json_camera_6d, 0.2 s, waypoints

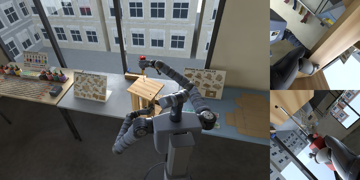R 56 -257 1587, -24 -58 78, -90 43 4, 0, tips 24 33 125, 21 47 113, 5 33 95, -8 32 95, -26 43 104. L 147 138 1650, 53 -75 39, -82 -34 45, 11, tips 16 -33 124, 22 -59 125, 5 -60 125, -12 -59 122, -26 -59 109. Base. Camera 2225, -8 -74 -67
{"right": {"position": [0.056, -0.257, 1.587], "rotation": [0.364, 0.694, 0.621, -0.901, 0.432, 0.044], "gripper": 0.000, "thumb": [0.024, 0.033, 0.125], "index": [0.021, 0.047, 0.113], "middle": [0.005, 0.033, 0.095], "ring": [-0.008, 0.032, 0.095], "little": [-0.026, 0.043, 0.104]}, "left": {"position": [0.147, 0.138, 1.650], "rotation": [0.205, 0.565, 0.800, -0.822, -0.344, 0.453], "gripper": 0.011, "thumb": [0.016, -0.033, 0.124], "index": [0.022, -0.059, 0.125], "middle": [0.005, -0.060, 0.125], "ring": [-0.012, -0.059, 0.122], "little": [-0.026, -0.059, 0.109]}, "base": [0.000, 0.000, 0.000]}

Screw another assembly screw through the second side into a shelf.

{"right": {"position": [0.059, -0.258, 1.594], "rotation": [0.360, 0.700, 0.617, -0.902, 0.429, 0.039], "gripper": 0.000, "thumb": [0.020, 0.054, 0.119], "index": [0.019, 0.032, 0.104], "middle": [0.006, 0.026, 0.078], "ring": [-0.006, 0.025, 0.085], "little": [-0.017, 0.036, 0.098]}, "left": {"position": [0.146, 0.139, 1.651], "rotation": [0.224, 0.570, 0.791, -0.819, -0.330, 0.470], "gripper": 0.000, "thumb": [0.024, -0.083, 0.090], "index": [0.019, -0.030, 0.110], "middle": [0.005, -0.045, 0.118], "ring": [-0.011, -0.049, 0.118], "little": [-0.025, -0.055, 0.108]}, "base": [0.000, 0.000, 0.000]}
